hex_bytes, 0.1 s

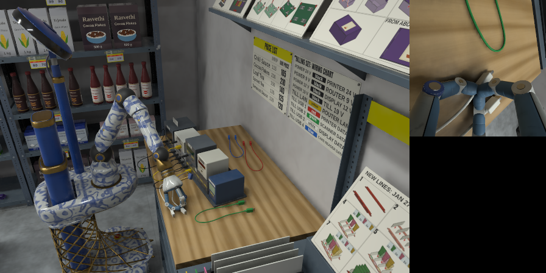R -117 929 1106, 36 76 -54, -51 -33 -80, 1, tips 0 -8 134, 6 3 130, -7 7 134. Base. Camera 1790, -1 46 89, 100 2 0

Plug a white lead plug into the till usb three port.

800800800800800800DC68007B081183C8218117B282C817800800800
